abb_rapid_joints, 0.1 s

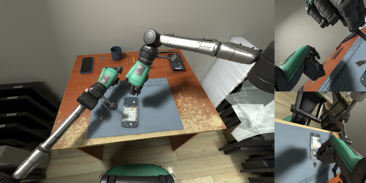R joints 93 23 -95 79 120 -80 -100, 463 -5 846, 10 5 -99, -85 52 -6, 0, tips 13 38 125, 21 48 122, 4 54 123, -9 33 67, -19 34 62. L joints 13 29 -27 104 -3 -8 23, 582 95 824, 73 -26 -63, -52 38 -76, 10, tips 17 -29 107, 18 -65 108, 6 -43 74, -10 -40 66, -21 -40 60. Torso joints 217. Base. Head 0 44. Camera 148 0 1258, 60 0 -80, 0 -100 0
T_ROB_R: MoveAbsJ [92.8,23.2,-95.3,78.6,120.2,-79.7,-100.2], vmax, fine, tool0;
T_ROB_R: g_MoveTo 0.0;
T_ROB_R: Set_thumb [13.0,38.1,124.5];
T_ROB_R: Set_index [20.6,48.1,122.5];
T_ROB_R: Set_middle [4.1,53.8,122.6];
T_ROB_R: Set_ring [-8.8,32.6,67.3];
T_ROB_R: Set_little [-19.3,34.1,62.3];
T_ROB_L: MoveAbsJ [13.2,29.0,-26.6,104.4,-3.4,-7.9,22.8], vmax, fine, tool0;
T_ROB_L: g_MoveTo 10.4;
T_ROB_L: Set_thumb [17.3,-28.9,106.6];
T_ROB_L: Set_index [17.7,-65.4,108.1];
T_ROB_L: Set_middle [5.9,-43.2,73.9];
T_ROB_L: Set_ring [-9.7,-39.9,65.8];
T_ROB_L: Set_little [-20.9,-39.5,59.5];
Set_torso [216.9];
Set_base [0.0,0.0,0.0];
Set_head [0.1,43.9];

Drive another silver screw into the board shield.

T_ROB_R: MoveAbsJ [92.5,25.5,-95.1,81.7,119.4,-75.4,-93.7], vmax, fine, tool0;
T_ROB_R: g_MoveTo 0.4;
T_ROB_R: Set_thumb [11.0,46.1,121.7];
T_ROB_R: Set_index [20.3,46.6,122.0];
T_ROB_R: Set_middle [4.7,49.0,120.3];
T_ROB_R: Set_ring [-9.0,32.6,66.8];
T_ROB_R: Set_little [-18.3,34.2,62.6];
T_ROB_L: MoveAbsJ [13.2,29.0,-26.6,104.4,-3.3,-7.9,22.9], vmax, fine, tool0;
T_ROB_L: g_MoveTo 10.3;
T_ROB_L: Set_thumb [17.3,-28.4,106.8];
T_ROB_L: Set_index [17.8,-64.7,108.0];
T_ROB_L: Set_middle [5.8,-43.3,74.1];
T_ROB_L: Set_ring [-9.7,-40.3,65.1];
T_ROB_L: Set_little [-20.7,-39.5,59.7];
Set_base [0.0,0.1,0.0];
Set_head [0.2,43.9];
